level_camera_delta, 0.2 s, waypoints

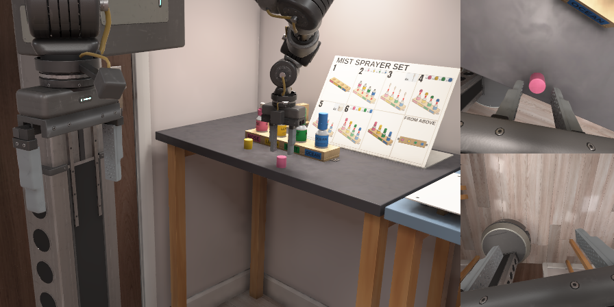R -180 217 572, 0 100 0, -52 0 -86, 110. L 148 395 1342, 1 100 0, 84 0 -55, 42. Base. Camera 447, 0 29 96, 100 -1 0

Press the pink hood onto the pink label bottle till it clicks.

R500500500 L500500500500500500500 B500500500
